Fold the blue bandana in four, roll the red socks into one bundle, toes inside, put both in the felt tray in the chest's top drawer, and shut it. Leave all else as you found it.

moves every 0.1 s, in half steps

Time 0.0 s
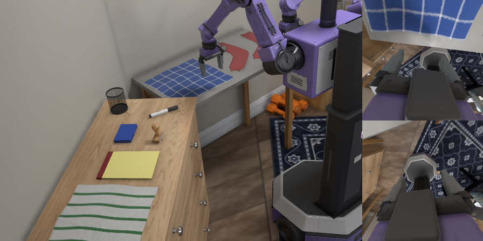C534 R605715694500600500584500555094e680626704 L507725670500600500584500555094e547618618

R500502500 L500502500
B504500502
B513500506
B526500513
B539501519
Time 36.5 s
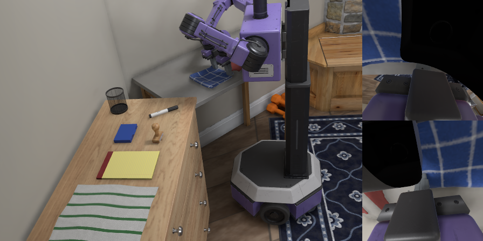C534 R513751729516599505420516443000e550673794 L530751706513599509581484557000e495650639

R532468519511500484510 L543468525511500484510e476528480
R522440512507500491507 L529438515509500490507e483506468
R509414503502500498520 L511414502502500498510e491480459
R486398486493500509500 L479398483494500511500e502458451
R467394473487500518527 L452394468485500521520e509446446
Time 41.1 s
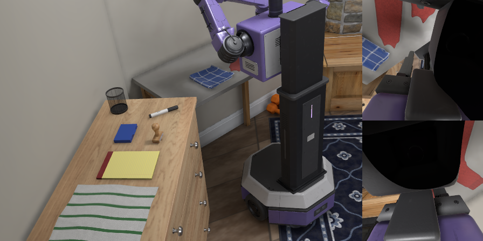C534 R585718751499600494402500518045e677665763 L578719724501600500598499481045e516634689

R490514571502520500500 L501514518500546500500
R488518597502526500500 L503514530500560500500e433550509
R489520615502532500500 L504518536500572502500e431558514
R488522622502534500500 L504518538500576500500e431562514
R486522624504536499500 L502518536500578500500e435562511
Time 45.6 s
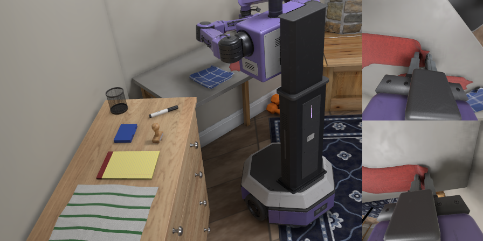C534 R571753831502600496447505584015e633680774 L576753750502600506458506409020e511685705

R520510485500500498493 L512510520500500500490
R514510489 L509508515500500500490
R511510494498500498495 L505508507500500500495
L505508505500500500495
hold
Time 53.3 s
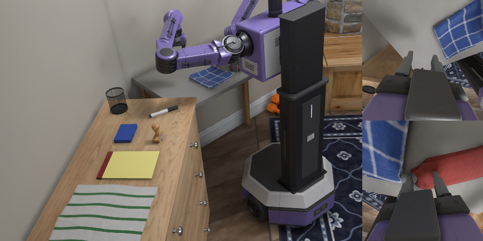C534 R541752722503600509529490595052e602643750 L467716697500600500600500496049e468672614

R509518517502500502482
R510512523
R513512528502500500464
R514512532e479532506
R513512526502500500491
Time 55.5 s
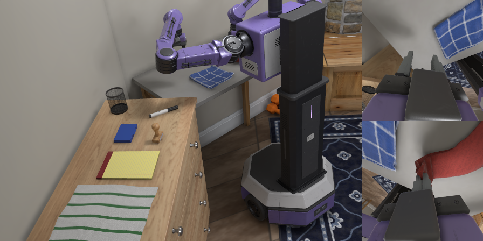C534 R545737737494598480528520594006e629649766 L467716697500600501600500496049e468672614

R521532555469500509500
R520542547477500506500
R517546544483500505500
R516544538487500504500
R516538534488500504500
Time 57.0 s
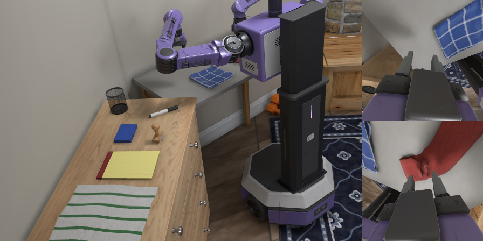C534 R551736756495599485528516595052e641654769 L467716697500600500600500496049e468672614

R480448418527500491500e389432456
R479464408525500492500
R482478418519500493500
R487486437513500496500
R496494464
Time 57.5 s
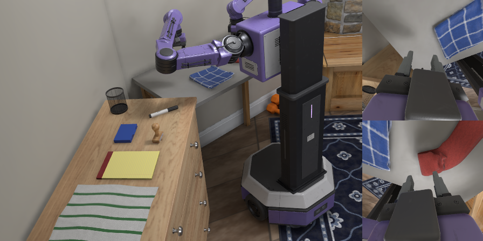C534 R546729741500600499529501596052e630641761 L466716697500600500600500496049e468672614

R502498486504500499500
hold
R505502503
hold
hold
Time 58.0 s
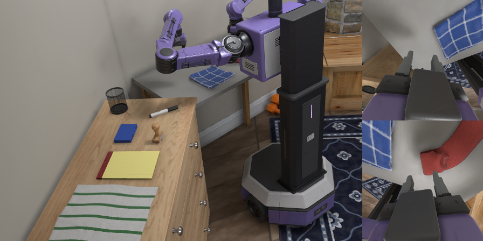C534 R546728739500600500529500596052e628640760 L467716697500600501600500496049e468672614

R505526507504500499500
R506550511508502499500
R507580515512502496500e410534493
R505596517513502496500e404542494
R505598517512500496500e404548494
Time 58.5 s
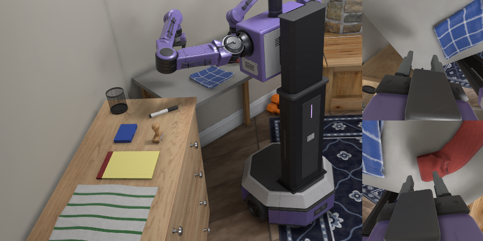C534 R546740741502600506529494595052e622642760 L467716697500600501600500496049e468672614

R505590515510500498500e409546491
R506576511508500499500e419544491
R507560507
R508538509
R509522517502500500482
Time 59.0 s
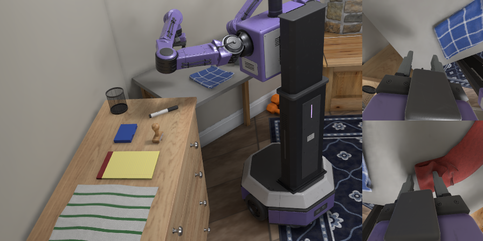C534 R546752742503599510529490595051e614648760 L467716697500600501600500496049e468672614

R512514522500500500500
R512514524498500500472
R514516524
R514518520498500500491
R513518518500500500491
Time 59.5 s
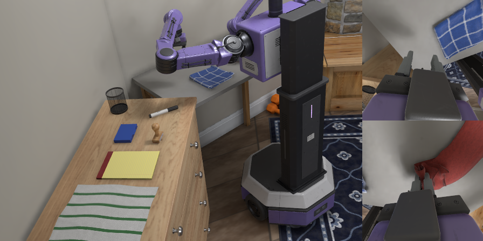C534 R547752746503599510529489595010e616648761 L467716696500600501600500496049e468672614

R510518512498500500494
R510516511498500498495
hold
hold
hold
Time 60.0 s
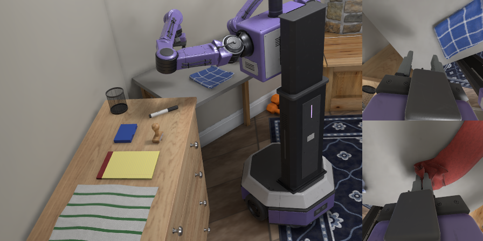C534 R547752746503599510529490595007e617648762 L467716696500600501600500496049e468672614

R510498511496500501500
R511478514492500503500
R514456520485500505500e512512510
R514436522477500508500e527514516 L507498503
R517432528461500511500e548536531
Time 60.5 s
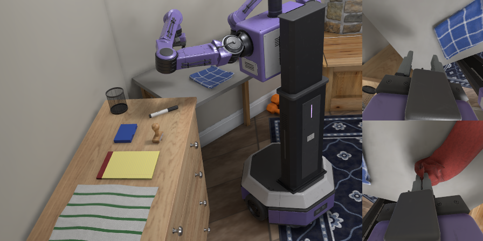C534 R548746749501600502529497596007e625648764 L466716697500600500600500496049e468672614

R518442537446500517500e555562539
R520464549432502519500e550590544
R522486557427502522500
R521506555432500519500
R521520551444500517500
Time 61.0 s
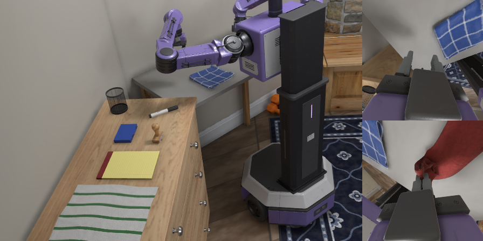C534 R551739758487589457526545585007e644663772 L467716697500600501600500496049e468672614

R520530545456500514500
R519536541464500512500
R518536537469500509500
R515530532475500508500
R513514528483500505500
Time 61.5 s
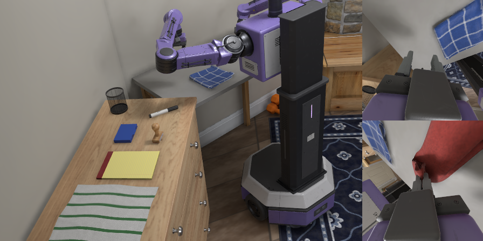C534 R553745767481575437522566572007e646676774 L467716697500600501600500496049e468672614

R512496522492500503514
R512478524504500499500
R513466526515500495534
R512452524535500488500
R511442514556500483505e460420489
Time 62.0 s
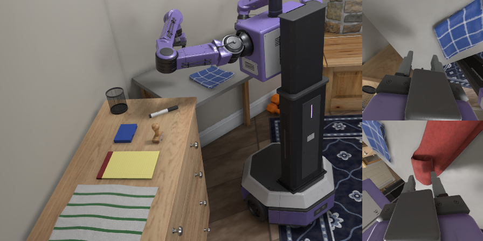C534 R555740771482578440523562575043e646673774 L467716697500600500600500496049e468672614

R502444486569500478500
R493452457573500478500
R485466434569500478500
R484474430562500482500
R488482439550500485500
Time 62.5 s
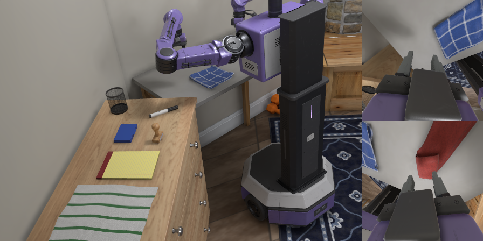C534 R552730762497599487529513595049e643653769 L467716697500600500600500496049e468672614

R494488454537502490500e397442465
R500496476521502494500
hold
R506502499
hold
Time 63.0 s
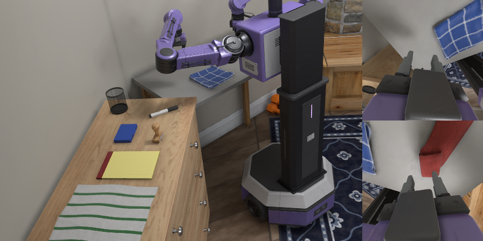C534 R550729757500600500529500596049e637645765 L467716697500600500600500496049e468672614

hold
hold
hold
R507524507504500497503
R508548509508500497504
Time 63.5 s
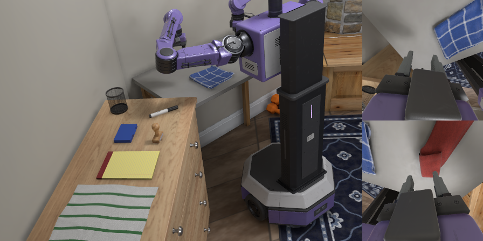C534 R550730757500600500529499596053e637645765 L467716697500600500600500496049e468672614

R506576511512500496500e411526501
R506592511513498496500e405534502
R506596513513498496500e405538502
R506590511512500496500e409538499
R508574509
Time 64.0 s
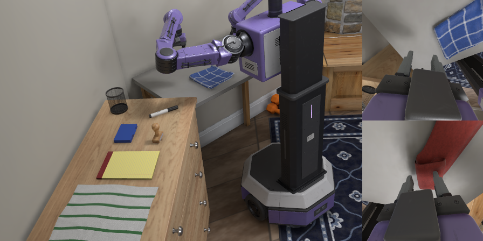C534 R550747759503600508529491595053e629650766 L467716697500600500600500496049e468672614

R507558507
R508536511
R511522516502500500483
R514516524
R515518528500500500466
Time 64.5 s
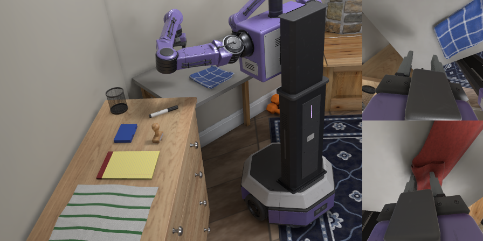C534 R551751761504599511529488595036e626652767 L467716696500600501600500496049e468672614

R514520526
R515522520496500501490
R514520520498500500490
R513520514498500500493
R512520510498500498493
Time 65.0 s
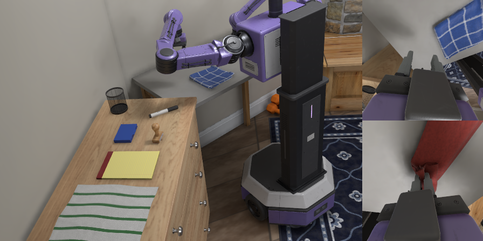C534 R552751764503599511529489595012e628653767 L467716696500600501600500496049e468672614

R512520508498500498494
R509520507498500498495
R509520507498500500495
hold
hold
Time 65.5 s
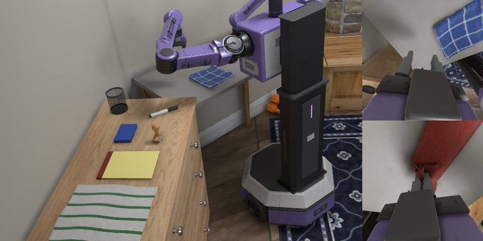C534 R552751764503599510529490595010e628653767 L467716696500600501600500496049e468672614

hold
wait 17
R513500508496500501500
R515478508492500501500
R518452509488500502500e493498497
R516432510484496503500e500496498
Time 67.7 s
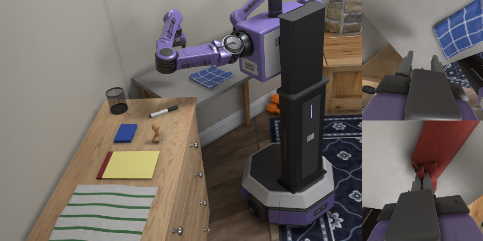C534 R552748765502600507528493596009e632652768 L467716697500600500600500496049e468672614

R506422513479482506500e494508503
R491426520471464507500e481524509
R472446529465444508500e454546514
R462466537461430509500e423562515
R456492540463426506500e392574510
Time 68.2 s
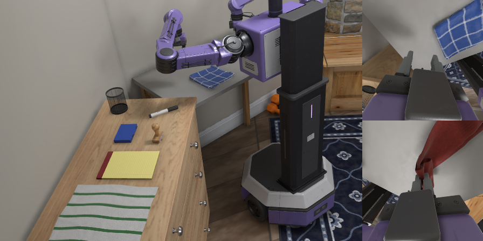C534 R549734769499599487503513599009e638657770 L467716697500600501600500496049e468672614

R456510540464426506500e368574500
R462528537470434503500e356576490
R467536534476440500500
R473542531481446497500
R477546522483448497500
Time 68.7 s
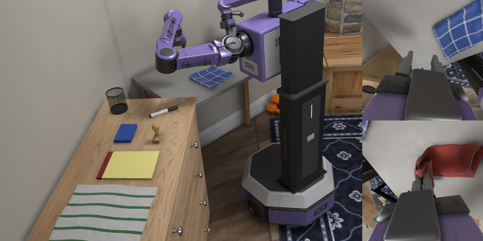C534 R540738777509594467459534585009e622670771 L467716697500600500600500496049e468672614

R481544509485452496500
R486538500487456496500
R489518498491468495500
R493500495495478497515
R493478493504486501500
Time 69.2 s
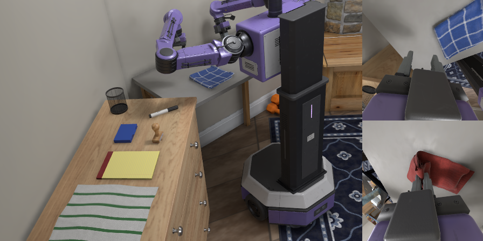C534 R535743781519591462441541569009e605678765 L467716697500600500600500496049e468672614

R492462491515490506535
R502456488524492510500
R515458481529494513500
R526464475531496515500
R537468465531498515507
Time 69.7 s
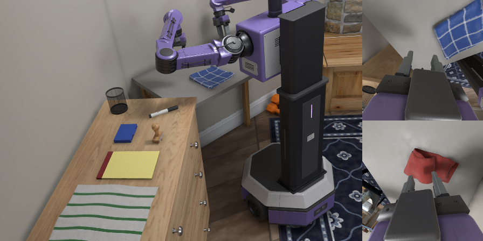C534 R533733785512597478438524574047e613668767 L467716697500600500600500496049e468672614

R552476445533498517500e548450506
R559482431531498515500e545456503
R558488435527498514500
R545492456518498509500
R529498477509500505500
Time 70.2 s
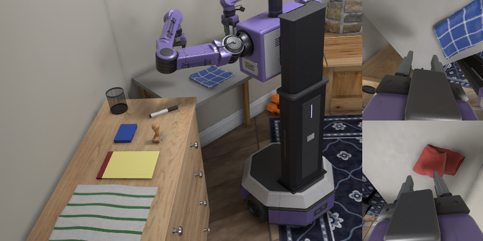C534 R542729773501600499435502576054e632658770 L467716697500600501600500496049e468672614

R515502491
hold
R506504501500500500500
R506502501
hold
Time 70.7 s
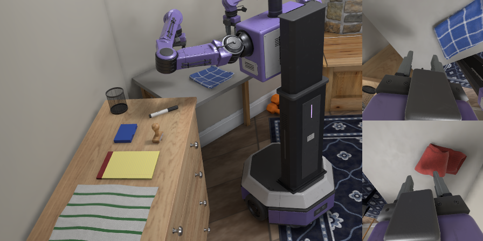C534 R543729772500600500435500576054e633657770 L467716697500600500600500496049e468672614

hold
R500524502504510501503
R494546501509522505504
R488574500513536508500
R484590501516542511500e415526492
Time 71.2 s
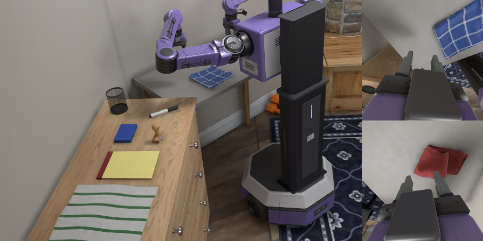C534 R542734772499600504443496582058e632658770 L467716697500600500600500496049e468672614

R484592503516540511500e413528490
R488588502514534510500e415532490
R494574501509524507503e421530489
R500558502e427532490
R502538510e436530491
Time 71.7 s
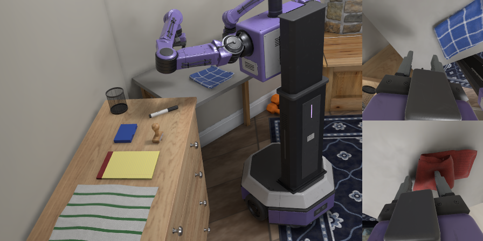C534 R538749772495599512462487592061e625662770 L467716697500600500600500496049e468672614

R501522516502500500479e444528491
R498518525
R497518529498500498466
R498520527
R500522522496500499490
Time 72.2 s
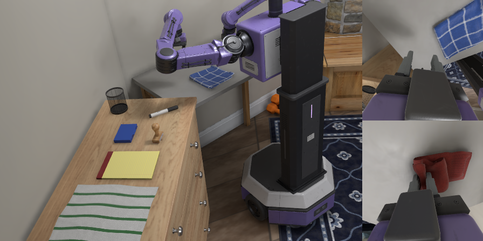C534 R536751775494599514463484592021e624664770 L467716697500600501600500496049e468672614

R501522520498500498490
R505522515498500498493
R506522511497500496494
R507522507497500496495
R507522507497500496495
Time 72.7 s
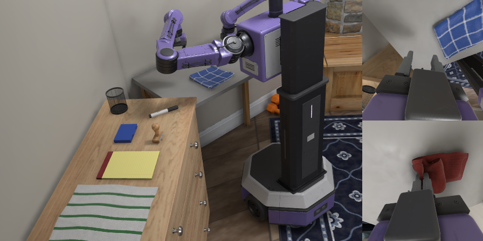C534 R536751777494599514463485592008e624664770 L467716696500600501600500496049e468672614

hold
hold
R516518487495498497500
R525512467493498497500
R536504437489500496500
R545492415487500494500e470490489
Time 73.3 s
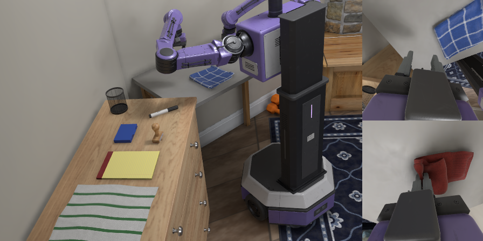C534 R537751774494599513463486592008e625663770 L467716697500600501600500496049e468672614

R550484400487500492500e467486487
R552478396487500492500e469484487
R548470401487500492500e467478485
R544460410487500494500
R534444436487498494500
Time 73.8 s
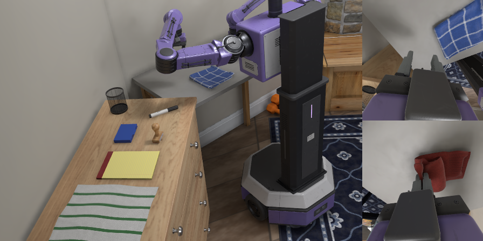C534 R546746753498600503463497593008e629657769 L467716697500600500600500496049e468672614

R521432470487500494500
R506430511476500488500
R492438540463500484500e440520496
R483460558452498482500e421544499
R481482566452498482500e402558498
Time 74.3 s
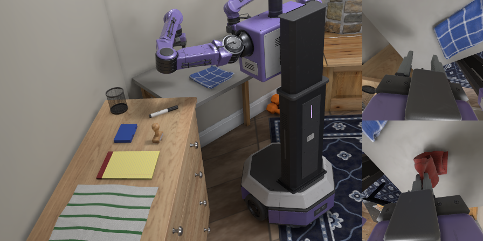C534 R546733753507599484463517591007e631656769 L467716697500600501600500496049e468672614

R482506564459500485500
R485522557467500487500
R488534551474500490500
R488540549480500491500
R490542546482500491500
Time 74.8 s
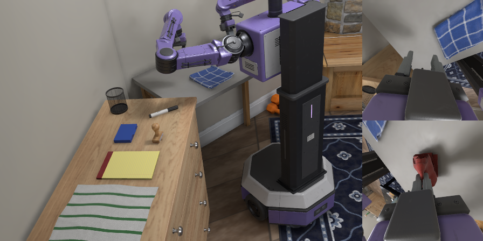C534 R541736765516591461466542584007e620666770 L467716697500600501600500496049e468672614

R492542540484498490500
R495540529485498492500
R499534520487496494500
R502518514491498495500
R505502507495496497514
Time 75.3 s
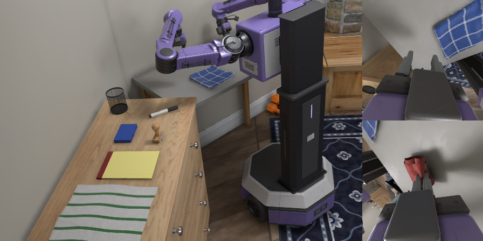C534 R538742773520585452468552579007e609675767 L467716697500600501600500496049e468672614

R505484505502496500500
R503470506511496502525
R503454506528498510500
R507442503543500517512e503440493
R520450476552500520500
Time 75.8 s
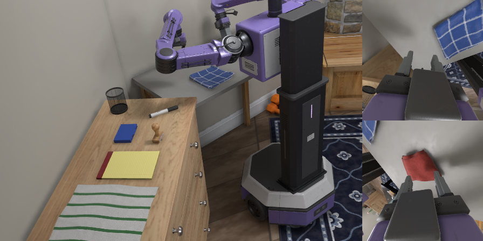C534 R536734778515591463466540585059e612668767 L466716697500600500600500496049e468672614

R533466442550498520500
R539482416546498519500
R540490412539500518500
R534494425533500515500e495456481
R531498444524500510500
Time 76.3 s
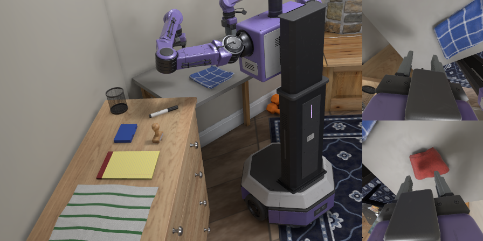C534 R541729764502600494463506593059e629652767 L467716697500600500600500496049e468672614

R521500468
R514502486
R508502497502500500500
hold
hold
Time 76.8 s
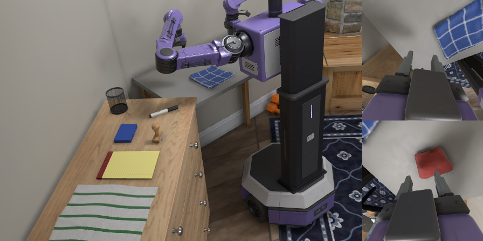C534 R543729759500600500462500593059e632650767 L467716697500600500600500496049e468672614

hold
hold
R505524503502500502503
R503546504507502503507
R503576504511502504500
R501590504513502504500e420536497
